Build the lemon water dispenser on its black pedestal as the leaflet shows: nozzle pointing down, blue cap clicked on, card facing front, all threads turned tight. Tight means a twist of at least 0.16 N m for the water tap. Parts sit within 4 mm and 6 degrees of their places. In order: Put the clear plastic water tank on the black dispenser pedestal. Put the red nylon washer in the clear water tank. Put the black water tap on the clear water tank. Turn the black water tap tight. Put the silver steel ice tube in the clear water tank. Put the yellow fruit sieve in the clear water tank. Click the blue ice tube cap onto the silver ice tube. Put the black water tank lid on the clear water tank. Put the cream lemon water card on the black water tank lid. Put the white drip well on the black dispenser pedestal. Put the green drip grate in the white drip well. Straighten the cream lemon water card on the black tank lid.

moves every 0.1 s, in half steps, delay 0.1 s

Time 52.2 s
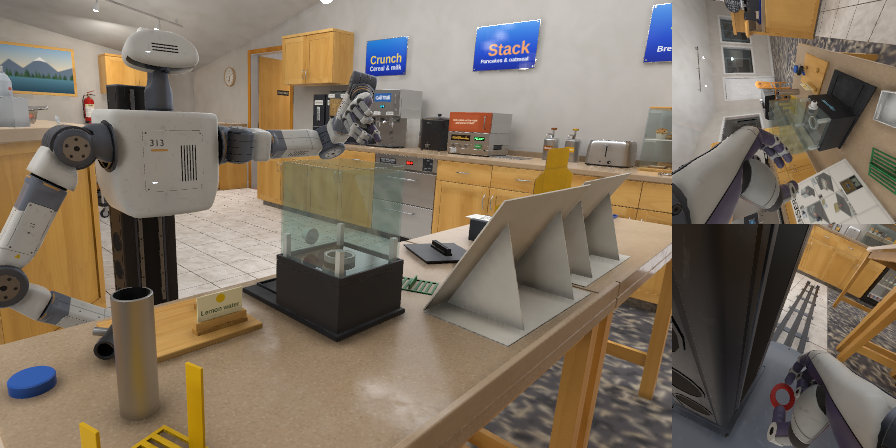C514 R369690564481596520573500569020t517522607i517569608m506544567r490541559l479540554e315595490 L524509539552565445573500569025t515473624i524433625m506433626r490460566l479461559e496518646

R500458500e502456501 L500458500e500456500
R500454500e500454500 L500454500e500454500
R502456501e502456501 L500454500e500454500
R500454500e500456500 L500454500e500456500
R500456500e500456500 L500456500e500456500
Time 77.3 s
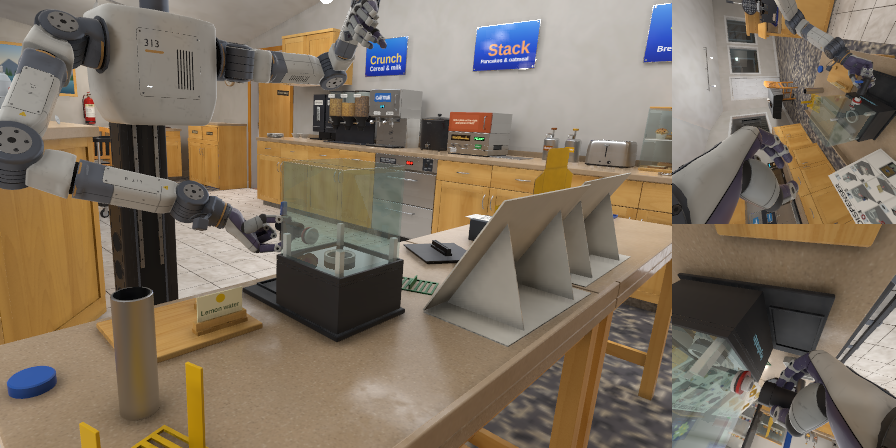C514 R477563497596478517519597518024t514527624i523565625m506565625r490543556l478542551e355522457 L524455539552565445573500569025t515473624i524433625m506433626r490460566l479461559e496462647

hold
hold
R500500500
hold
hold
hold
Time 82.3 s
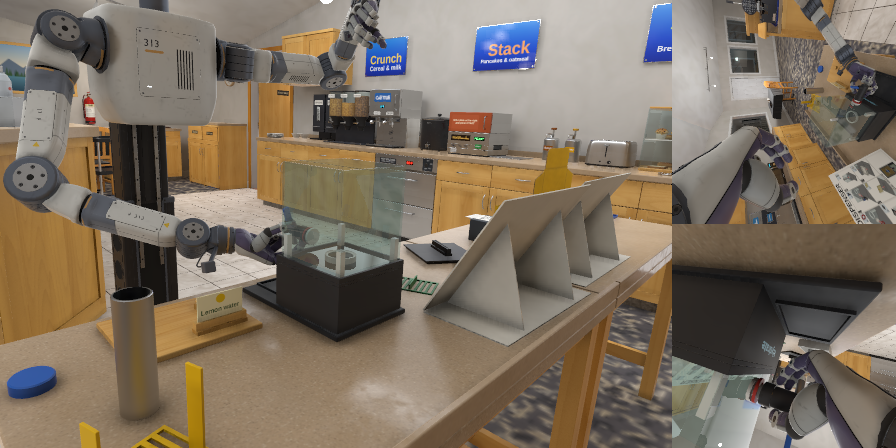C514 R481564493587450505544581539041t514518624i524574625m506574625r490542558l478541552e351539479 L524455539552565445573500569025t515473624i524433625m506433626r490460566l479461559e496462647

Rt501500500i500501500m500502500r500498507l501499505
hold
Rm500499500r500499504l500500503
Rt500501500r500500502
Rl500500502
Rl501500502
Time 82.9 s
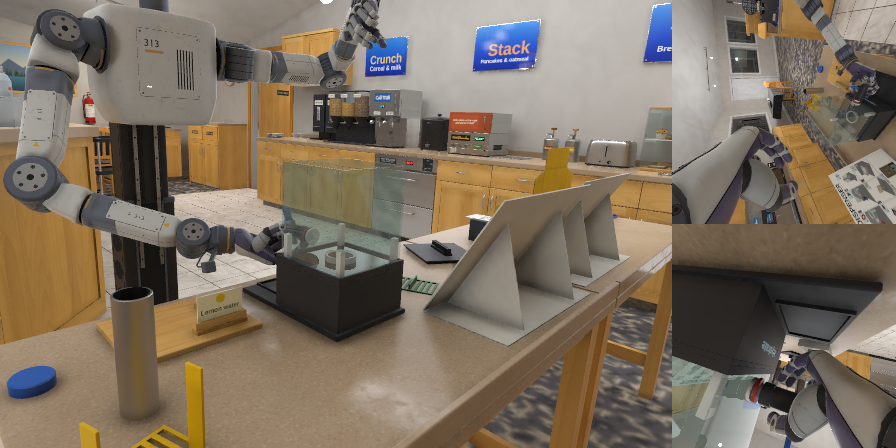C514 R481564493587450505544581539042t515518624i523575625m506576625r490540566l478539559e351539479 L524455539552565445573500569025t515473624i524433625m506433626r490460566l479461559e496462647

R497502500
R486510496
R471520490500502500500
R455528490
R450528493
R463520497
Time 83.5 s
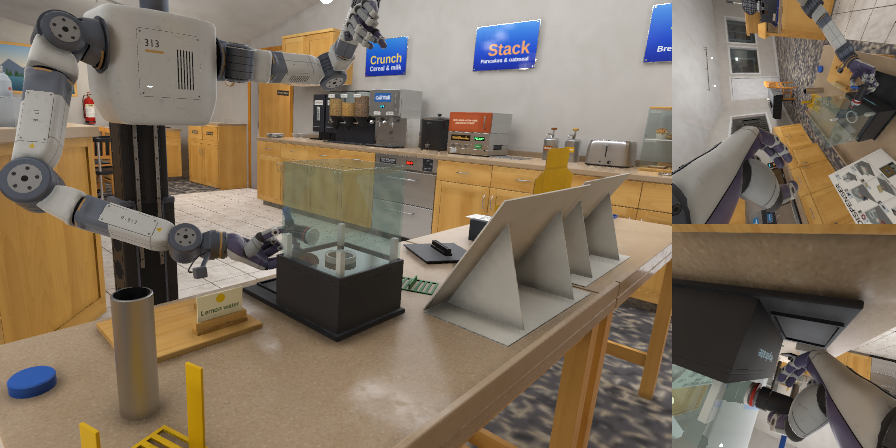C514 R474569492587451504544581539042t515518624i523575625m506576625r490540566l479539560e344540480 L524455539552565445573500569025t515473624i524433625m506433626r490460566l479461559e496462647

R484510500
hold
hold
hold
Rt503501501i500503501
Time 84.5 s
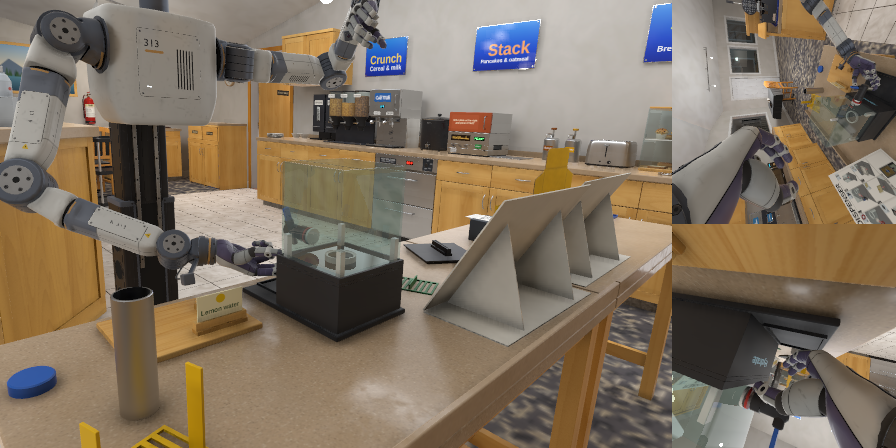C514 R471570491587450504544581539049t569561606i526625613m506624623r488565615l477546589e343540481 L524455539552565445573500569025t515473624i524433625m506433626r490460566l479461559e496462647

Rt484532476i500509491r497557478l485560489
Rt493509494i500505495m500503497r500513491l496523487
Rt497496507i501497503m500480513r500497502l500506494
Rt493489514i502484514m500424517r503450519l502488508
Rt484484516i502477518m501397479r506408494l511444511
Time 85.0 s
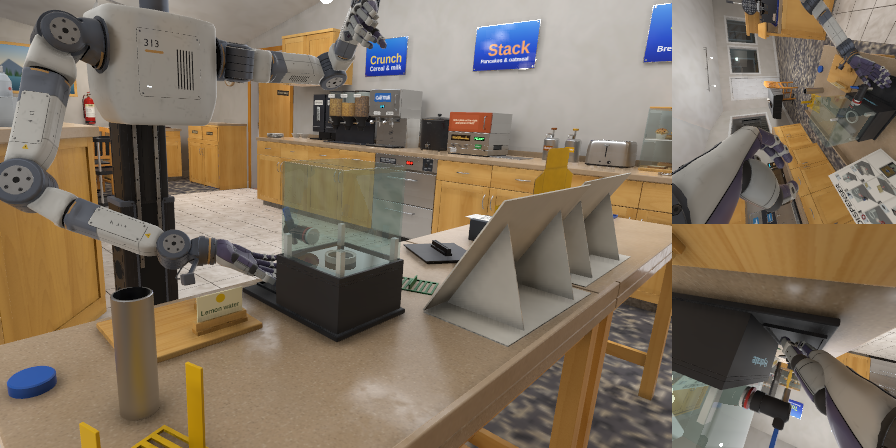C514 R471570491587450504544581539023t559599580i527638602m504635616r483634608l459618590e343540481 L524455539552565445573500569025t515473624i524433625m506433626r490460566l479461559e496462647

Rt476482513i501476515m501420445r507411454l518421482
Rt481487507r504453439l514440457
Rt490496500i500492504l510478459
Rt498498499m500500493l503498482
Rt500498500m500501495r500501496l501500495
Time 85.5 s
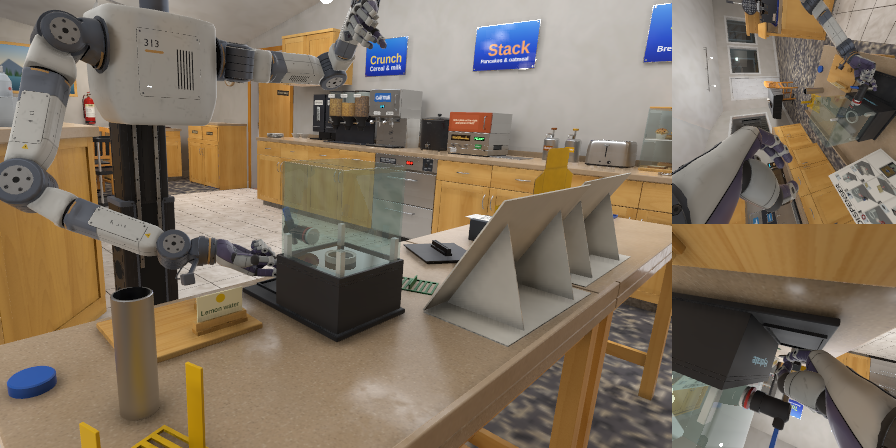C514 R471570491587450504544581539000t533580594i529611621m505539568r490537561l478537560e343540481 L524455539552565445573500569025t515473624i524433625m506433626r490460566l479461559e496462647

R495496507503500500500i500499500 L499508493t500508500i500492500m500493500
R484490518510502499500t500498500l501500498 L496522480
R472482532521504501500 L492540465m500494500
R461476543530506501500l500500498 L489554452
R457472549534506500500 L487566443
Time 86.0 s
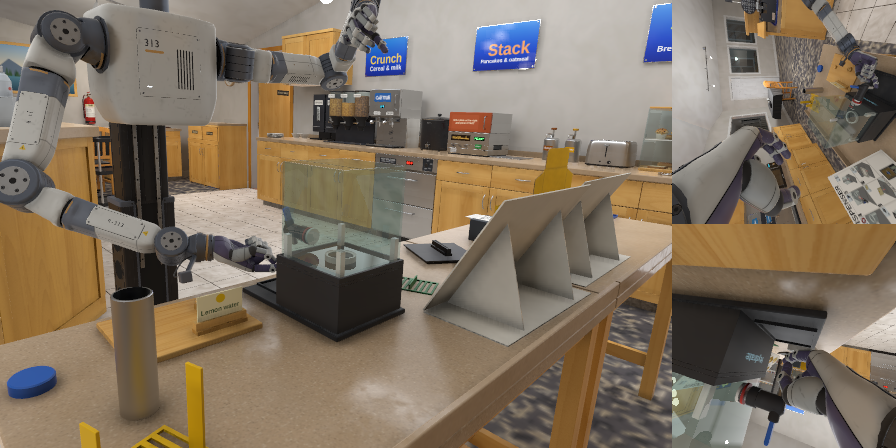C514 R467568495587451498545577546000t533578594i529610621m505540564r490538558l479537556e336541485 L523461534552565445573500569040t515481624i524426625m506426626r490460566l479461559e497463645

R460474546537506500500 L486574436501500502500
R468478537540508501500l500501499 L485578432
R477484529540508501500 L486580431
R484488524540508501500 L485580429500500500500
R490490516540506501500 L485578432
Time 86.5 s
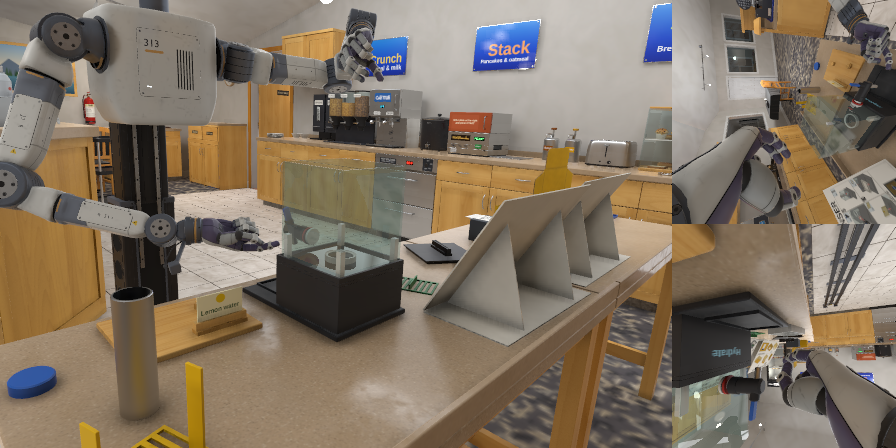C514 R459562505587456476548558566000t533578594i529610621m505540564r490538558l478538554e326543495 L519480518552566446572500569040t515481624i524425625m506426626r490460566l479461559e503469635

R493492511540506501500 L484580430
R496494508540508501500 L486580431e521526444
R499494506540508501500 L485580429501500502500e519528442
R501496504540508501500 L485578432e516534438
R501496502538508502500 L489580434
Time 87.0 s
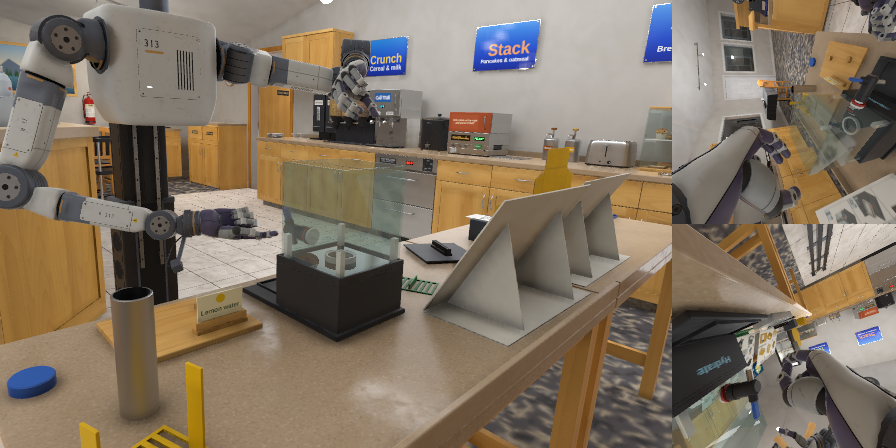C514 R457561506585469457552533579000t533578594i529610621m505540564r490538558l478538554e325545502 L515500500551567446572500569040t515481624i524425625m506426626r490460566l479461559e508477620

R500498503538506502500 L498582439
R500498503540506501500 L509582448
R501496502540508501500 L519574461
R503494503540508501500 L524564472
R503496503540508501500 L520550481
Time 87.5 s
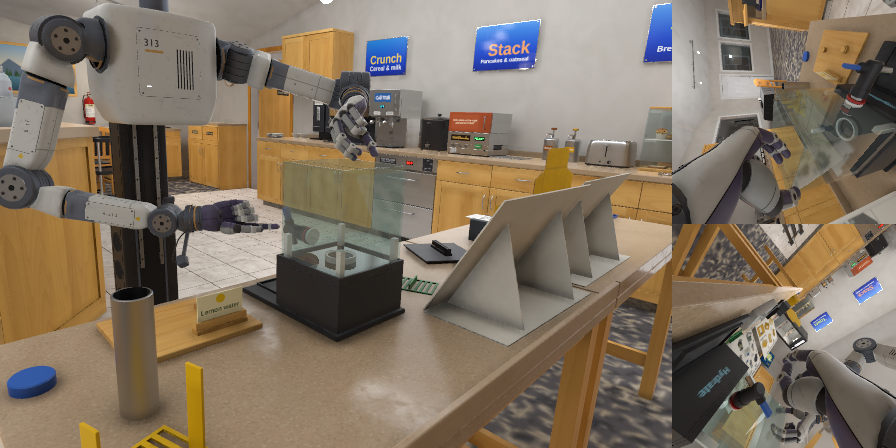C514 R457561506582487444557505582000t533578594i529610621m505540564r490538558l478538554e324546509 L517520486551567446572500569040t515481624i524425625m506426626r490460566l479461559e509486608

R501496502540508501500 L513534487
R500496500538508502500 L506516495
R500494500538506502500
R503494500540506501500 L500498500
R503496500540508501500
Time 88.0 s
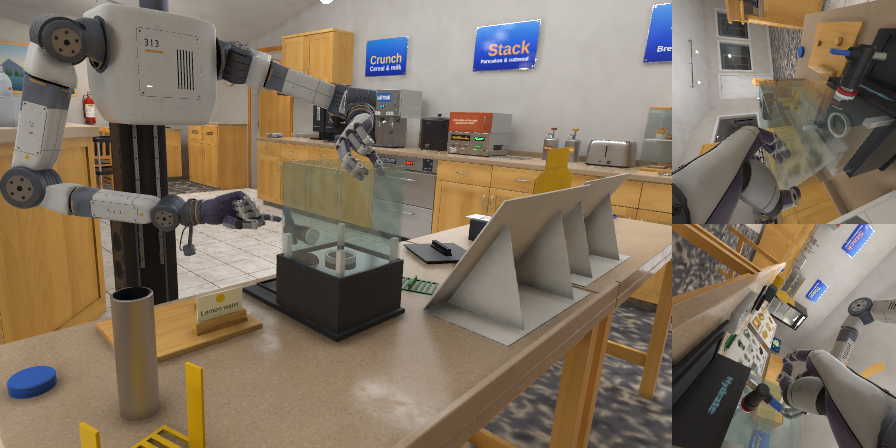C514 R457561506578509438562478576000t533578594i529610621m505540564r490538558l478538554e324546516 L519526484551567446572500569040t515481624i524425625m506426626r490460566l479461559e508489606

R503496500540508501500
R500496500538508502500
R502494499538508502500
R500496497541508502500
R502496499540506501500
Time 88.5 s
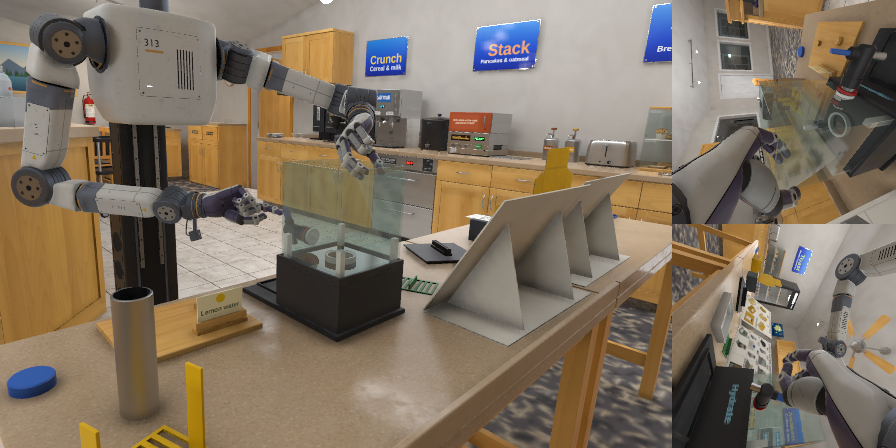C514 R458561506574532440567455559000t533578594i529610621m505540564r490538558l478538554e325546526 L519526484551567446572500569040t515481624i524425625m506426626r490460566l479461559e508489606

R502496499540506501500
R502496496538508502500
R503496495538508502500
R506496492540508501500e522496555
R517496480535506502500e536498543
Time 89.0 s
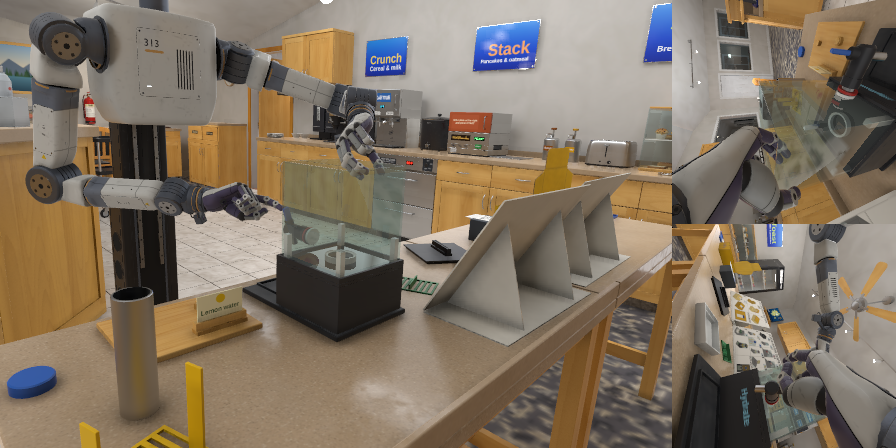C514 R458560505570552451571439536000t533578594i529610621m505540564r490538558l478538554e328545536 L519526484551567446572500569040t515481624i524425625m506426626r490460566l479461559e508489606

R536498462527504501500e553506513
R549498449516504500500e559514477
R547500450e549514462
R533500465e533510465
Re515504480
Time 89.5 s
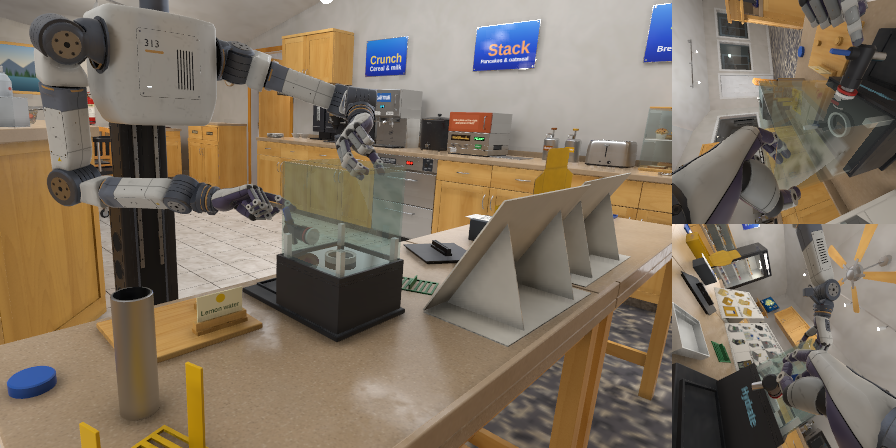C514 R468560496568560458572434523000t533578594i529610621m505540564r490538558l478538554e340548533 L519526484551567446572500569040t515481624i524425625m506426626r490460566l479461559e508489606

hold
R498498501
hold
Lt500495500i500504500m500505499
R491498489
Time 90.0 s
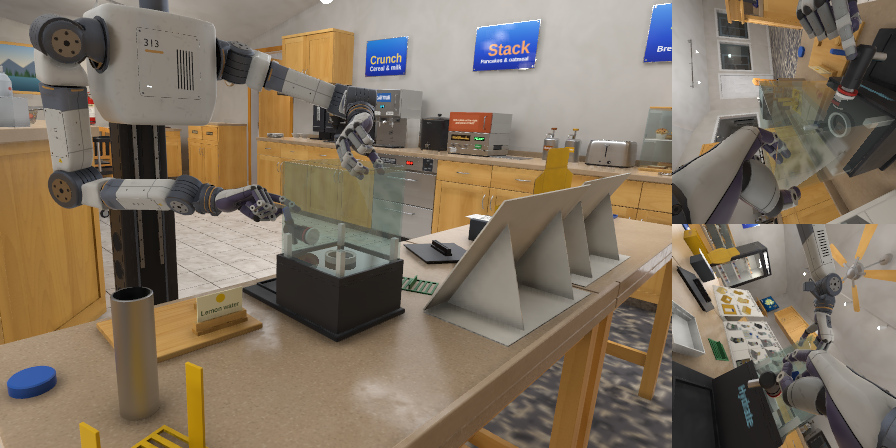C514 R468560495568560458572434523000t533578594i529610621m505540564r490538558l478538554e340548532 L519526484551567446572500569040t515481624i524426625m506426626r490460566l479461559e508489606

R478494480 Lt500495500i500504500m500505500
R465500467 Lt500496500i500504500m500504500
R458514459501500502500 Lt499496500i500504500m500504500
R461532460 Lt499496500i500504500m500505500
R469546469 Lt500496500i500504500m500504500
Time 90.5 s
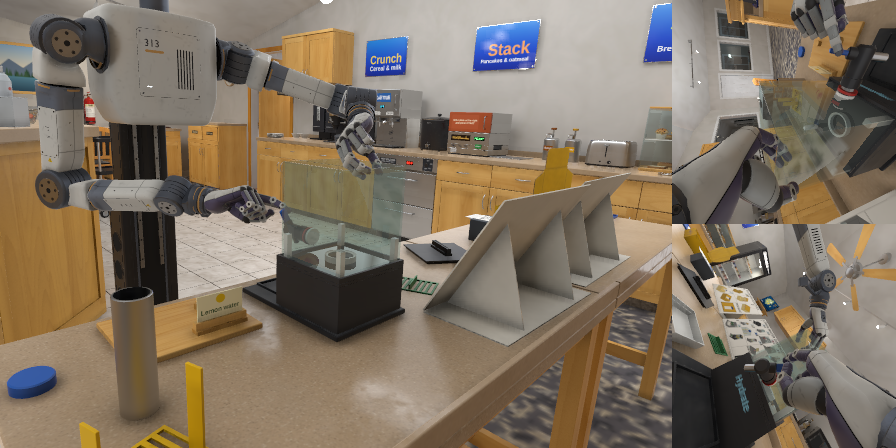C514 R462561489568560458572435523000t533578594i529610621m505540564r490538558l478538554e334548526 L519526484551567446572500569026t515474624i524432625m506433625r490460566l479461559e508489606

R482558481 Lt500496500i500504500m500504500
R494564492 Lt500496500i500504500m500505500
R509562508i500498501 Lt500496500i500504500
R524556522i500498501 Lt500496500i500504500m500505500
R537542535 Lt500496500i500504500m500505500
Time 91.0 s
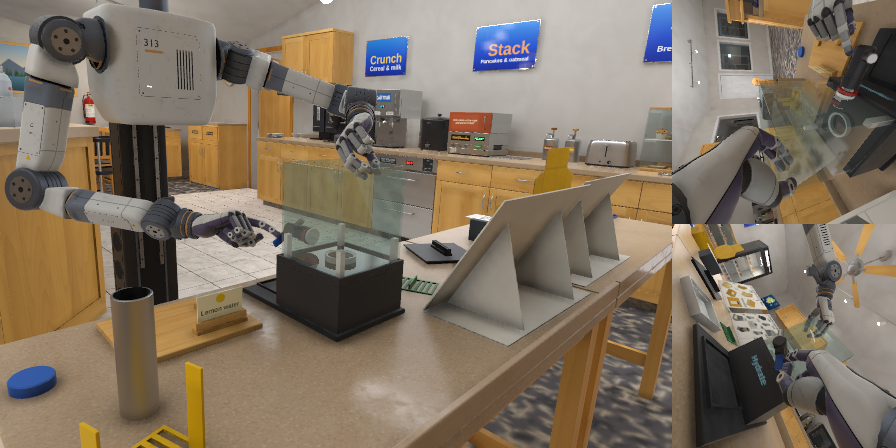C514 R459576486568560458572434523000t533578594i528611621m505540564r490538558l478538554e330547511 L519526484551567446572500569012t515467624i524439625m506441625r490460566l479461559e508489606

R545526541 Lt500496500i500504500m500505500
R547502544 Lt500496500i500504500m500505500
R547484544 Lt500496500i499504500m500505500
R539464538 Lt500496500i499505500m500500499
R530450530i501502500 Lt500500499i500505500m500499500
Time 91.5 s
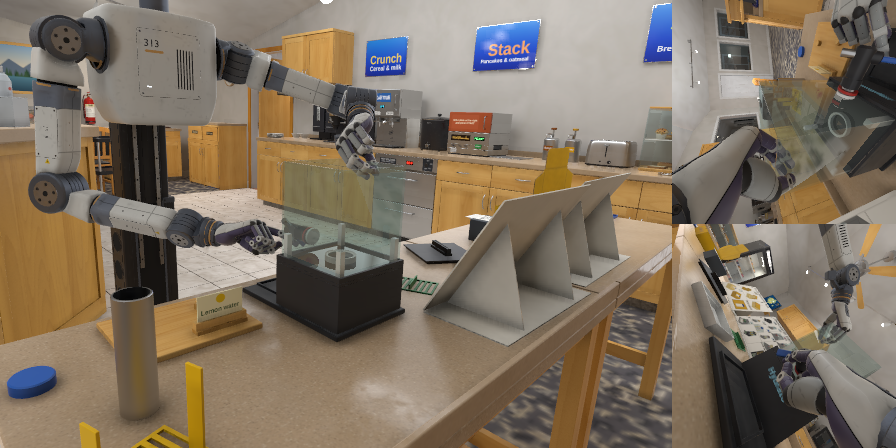C514 R470578496568560458572435523000t533578594i529608622m505540564r490538558l478538554e341549521 L519526484551567446572500569002t515463625i524445625m507447626r490460566l479461559e508489606

R516438513 Lt500495498i500501499m500504498
R503436500i500503499 Lt501484494i498506497m499510496r500500498l500500499
R487438485i499500500e492498522 Lt503473488i497511494m498514493r500500497l500500497
R474446475i499500499 Lt504470486i497513494m498515492r500500497
R461464462i499501499 Lr500500497l501500498
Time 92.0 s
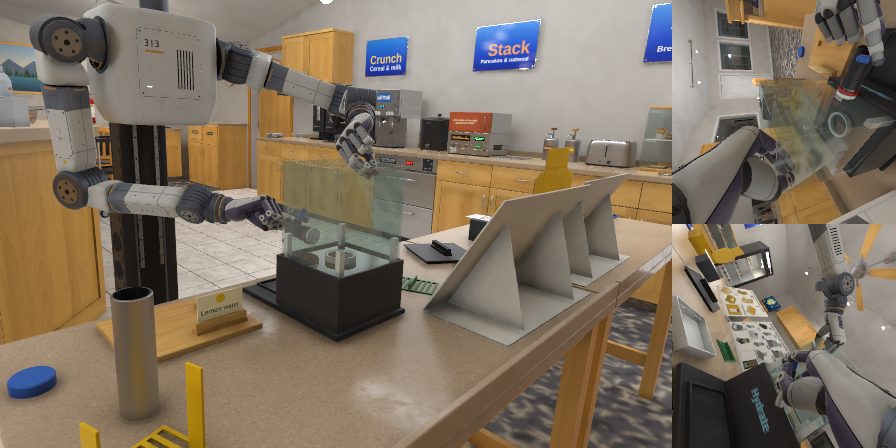C514 R472563497568560458572435523000t533578594i530609622m505540564r490538558l478538554e342548531 L519526484551567446572500569000t514460624i523448624m503448625r490460564l479460557e508489606

R456482456i499503499 Lr500500497l501499498
R453502453i499503499 Lr500500497l501499498
R458520456 Lr500500497l500500498
R465540464i499500500 Lr500500497l500500498
R475554474i499499500
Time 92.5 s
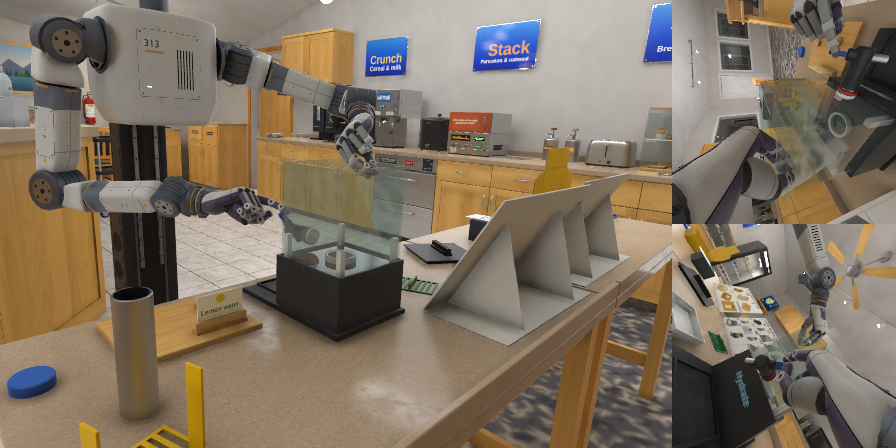C514 R461562486568560458572435523000t533578594i529612620m505540564r490538558l478538554e331548519 L519526484551567446572500569000t515460624i524448625m507448625r490460560l479460554e508489606

R488564489i499498501 Lr500499498l500499498
R504566502i499497501
R520560517i500497501
R532550528 Lm498515491r499499499l500499499
R540532539i501498501
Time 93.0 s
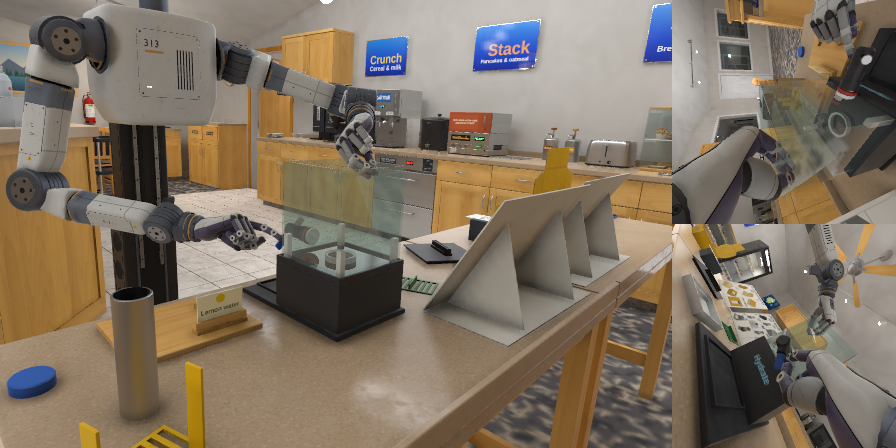C514 R461577486568560458572434523000t533578594i527610621m505540564r490538558l478538554e332548511 L519526484551567446572500569000t515460624i524448624m507448625r490459557l479459552e508489606

R546514545
R546490542i502499500 Lr500498499
R543472539
R533454530i502502499
R522442520i501502499
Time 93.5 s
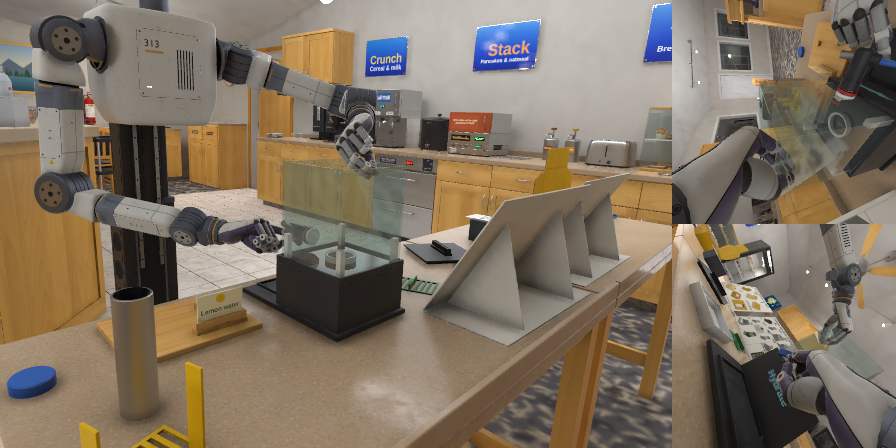C514 R472577496568560458572435523000t533578594i529606622m505540564r490538558l478538554e342549523 L519526484551567446573500569000t515460624i524448624m505448625r490457556l478458551e508489606

R507436505i500503499
R494436492
R478444477e483498501
R467454467i499503499
R458474459
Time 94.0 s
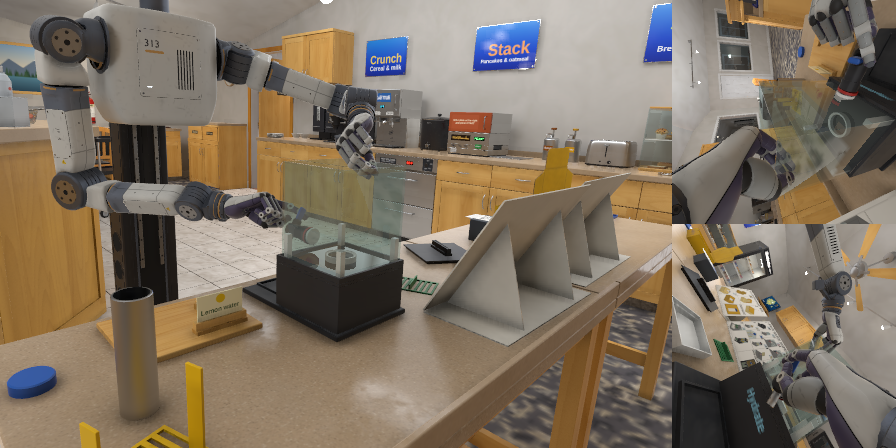C514 R471562495568560458572435523000t533578594i530609621m505540564r490538558l478538554e341548528 L519526484551567446573500569000t515460624i524448624m505448625r490457556l478458551e508489606

R454492455i498502500
R454514455
R460532458
R470550470
R482560481i499499500
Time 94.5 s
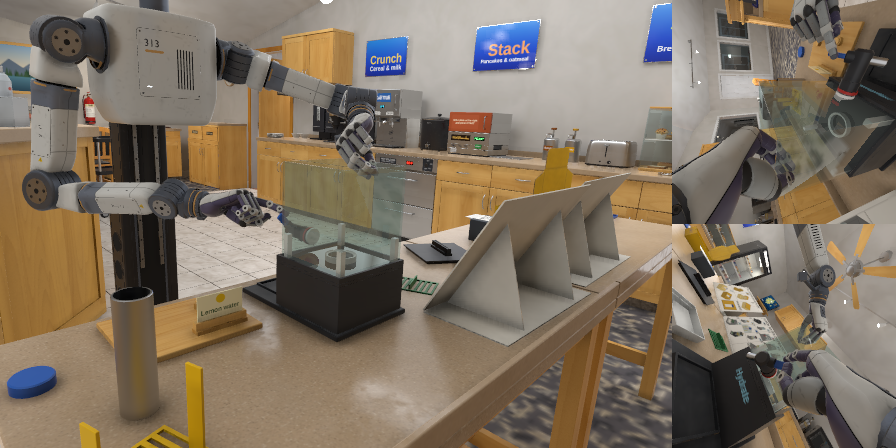C514 R461564485568560458572435523000t533578594i529613621m505540564r490538558l478538554e330547515 L519526484551567446573500569000t515460624i524448624m505448625r490457556l478458551e508489606

R499564498
R512564511i500498501
R526554525i501497501
R537540535i501497501
R546520542i502497501 Lt503472486i497513494m500516491
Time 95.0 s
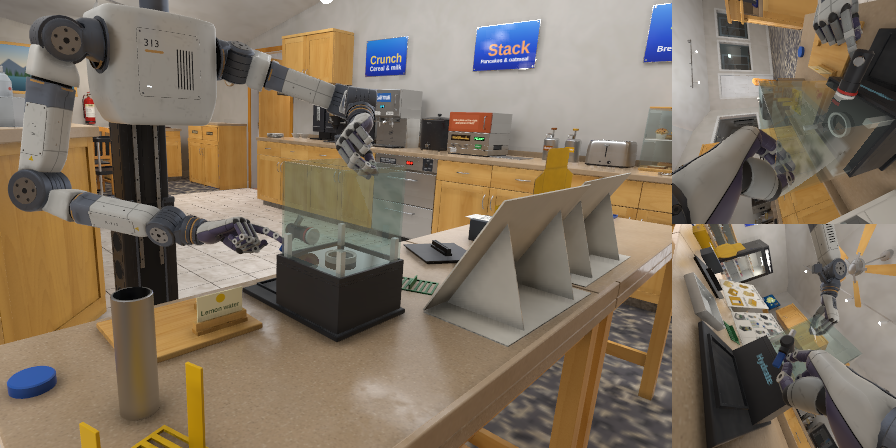C514 R463578486568560458572434523000t533578594i527611621m505540564r490538558l478538554e334548512 L519526484551567446572500569000t515460624i524448624m505448625r490457556l478458551e508489606

R546502545
R545478541
R538462536
R527446527i501502499
R514440514i501503499
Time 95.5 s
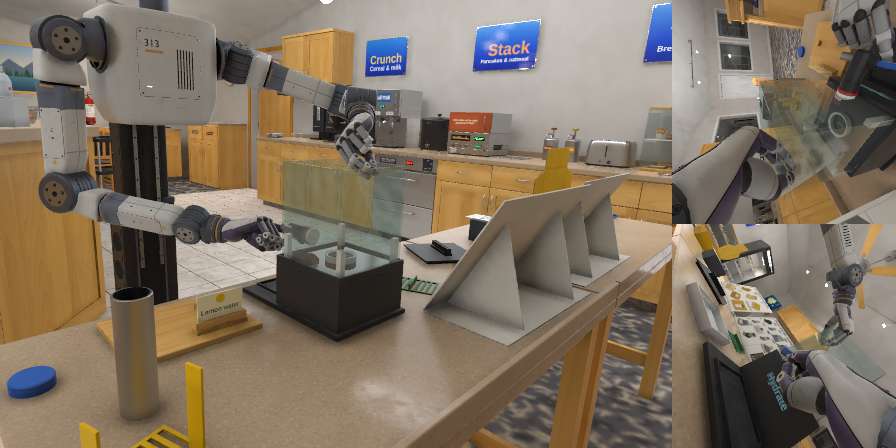C514 R473577496568560458572435523000t533578594i529607622m505540564r490538558l478538554e343549522 L519526484551567446572500569000t515460624i525448624m506448625r490457556l478458551e508489606

R503442500
R495454494i500503499
R494472492
Ri499502499
Ri498502499
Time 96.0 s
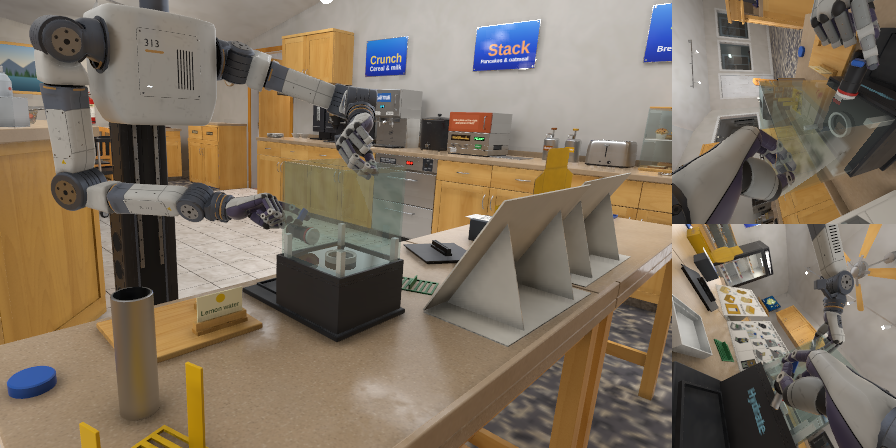C514 R474564497568560458572435523000t533578594i530610621m505540564r490538558l478538554e344548529 L519526484551567446572500569000t515460624i525448624m506448625r490457556l478458551e508489606

hold
hold
R499498498 Li495514493
R497494497i499501500
R496492495
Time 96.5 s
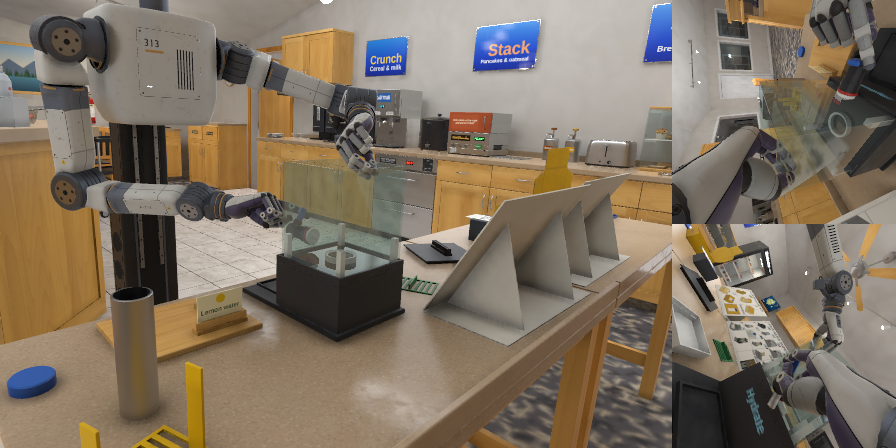C514 R473564497568560458572435523000t533578594i529611621m505540564r490538558l478538554e344548528 L519526484551567446572500569000t515460624i526448624m506448625r490457556l478458551e508489606

R493490495i499500500
R493490495
R493490495
R494492492
R494492492i498501500
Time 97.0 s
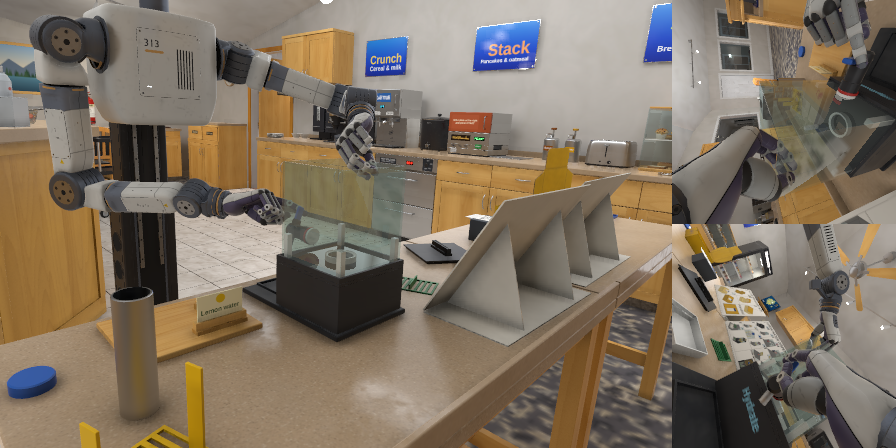C514 R472562496568560458572435523000t533578594i529610621m505540564r490538558l478538554e343548528 L519526484551567446572500569000t516460624i527449624m506448625r490457556l478458551e508489606

R492492491 Lt503471486i493514493m498515491
R492492491i497500500
R492492491 Li492515492
R492492491 Lm497514492
R492494491
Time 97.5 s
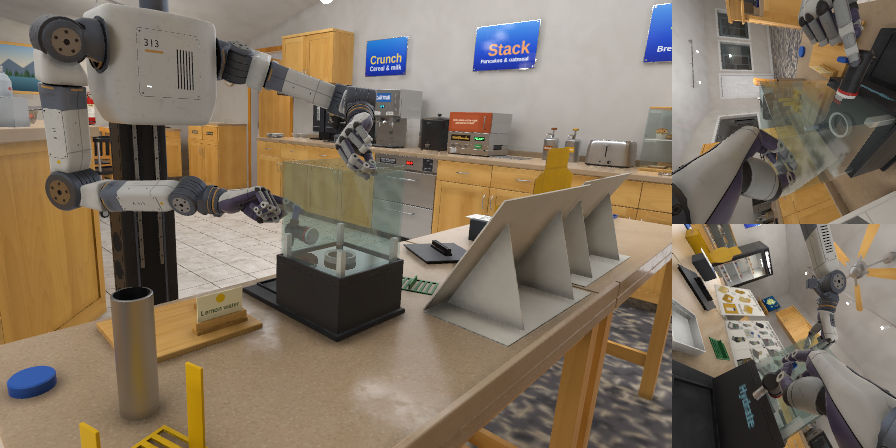C514 R470561494568561458572435524000t533578594i530610621m505540564r490538558l478538554e341548527 L519526484551567446572500569000t516460624i525448624m508448625r490457556l478458551e508489606

R491494489i496500500 Lt504471486i496514493m497513492
R491494489
R490494488 Li498513494
R490496488i495498501 Li499513494m498515491
R488496486
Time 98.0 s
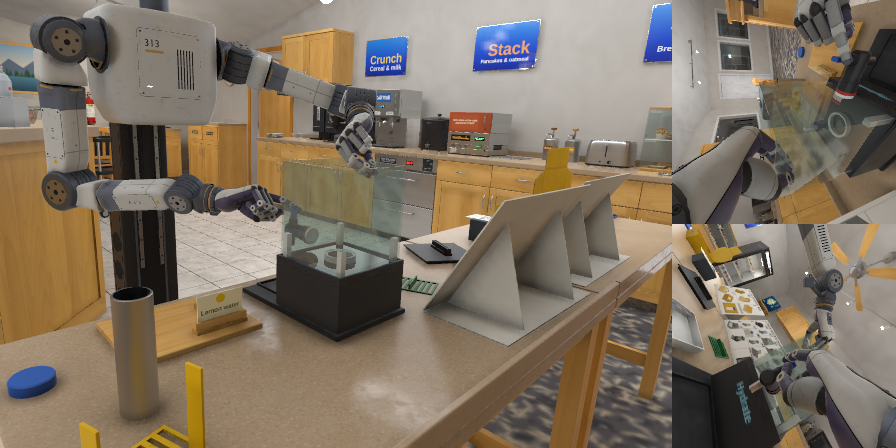C514 R468560492567561458573436524000t533578594i530612621m505540564r490538558l478538554e339548526 L519526484551567446573500569000t515460624i523448624m506448625r490457556l478458551e508489606

R488496486 Li496514493m498516490
R500500500500500500500i494496501 L499500498
R503498500i493495502
R502498499502502496500i493494502 Li498513494m498515491
R499498496502502496500i495495502
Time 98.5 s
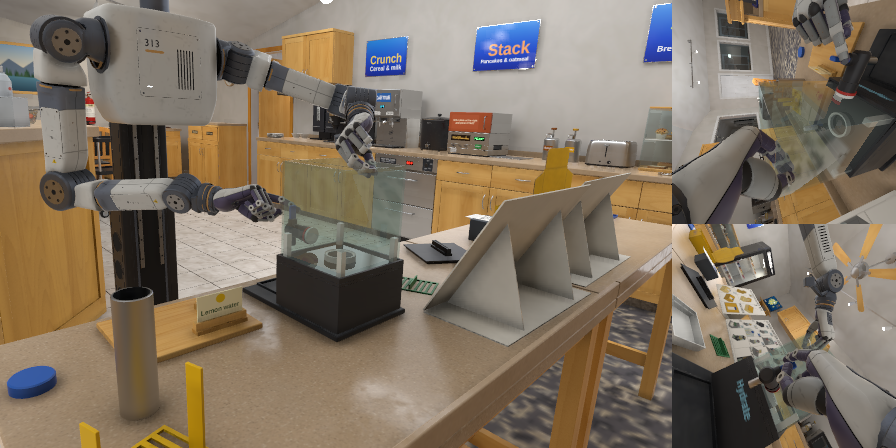C514 R468560492567561458573436525000t533578594i529611621m505540564r490538558l478538554e339548525 L519526484551567446572500569000t515460624i521448624m507448625r490457556l478458551e508489606

hold
R498498494i495495502 Lt504472487m500517490
L500498497t504475488i500512495
R501502504505502496500 Lt502488496i500505498m500507496
R505508519i496495502 Lt500501500i499500500m499500500
R494510534505502496500 Lt500502500i499498500m499497500
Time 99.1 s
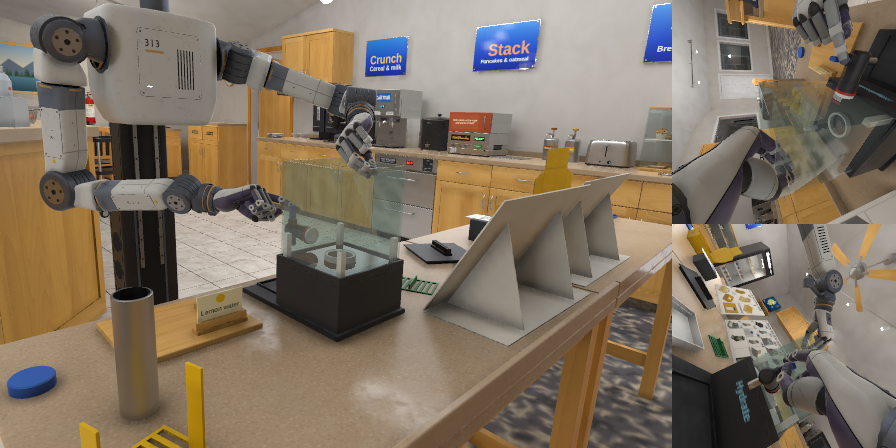C514 R468560493568560458572435523000t533578594i527609622m505540564r490538558l478538554e339548527 L519526484551567446573500569000t515460624i522447625m505447625r490457556l478458551e508488606

R478508542503502497500i498497501 Lt500504500i500495500m499495500
R466504544i502502499 Lt500512500i500489501m500487500r500501502l500501501
R465500539i504503499 Lt500514500i501487501m501487500r500502506l501502505
R475502526i504503499 Lt500509500i502491500m502491500r500501505l500501503
R489502512i502502499 Lr500501503l500501506
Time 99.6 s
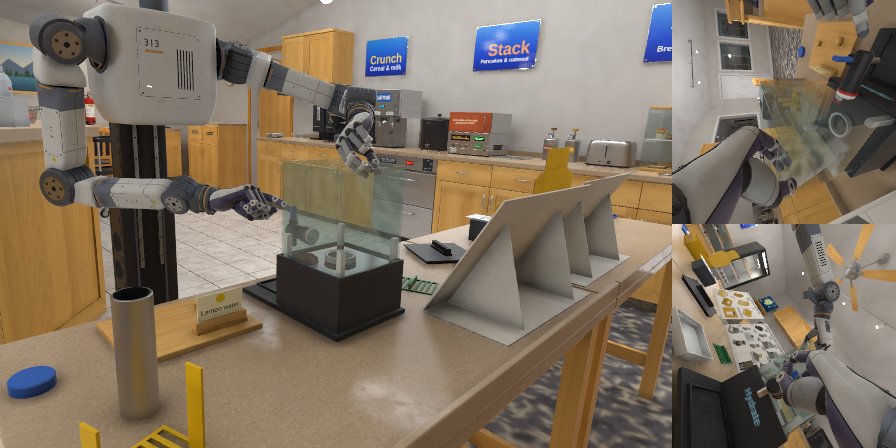C514 R462561502568560458571433522000t533578594i527608622m505540564r490538558l478538554e332546535 L519526484551567446572500569025t515474624i522435625m505434625r490459560l479460554e508488606

Lr500500502l500501504
Lr500500502
Lr500500502
Rt499500501 Lr500500502l501500501
Rt499490511i499499501m500499507 Lr500500502
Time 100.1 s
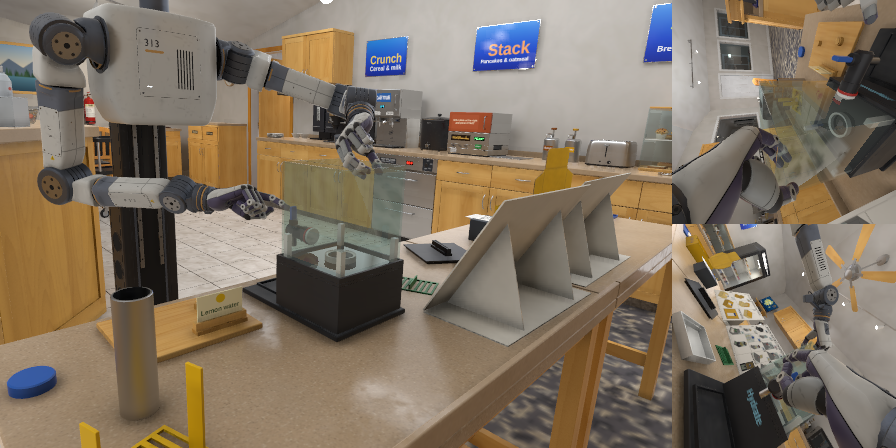C514 R462561503568560458571434522000t533578594i528610621m505540564r490538558l478538554e332546535 L519526484551567446572500569028t515475624i523432625m506432625r490459563l478461559e508489606

Rt495463528i498498502m500504531r500500502l501500501 Lr500500502
Rt490435530i496494503m500527553r500501504l501500502
Rt486426517i496495503m501559550r500502506l501501503 Lr500501501
Rt487447503i498498501m501555528l501500502
Rt492471496m501535506r500501503
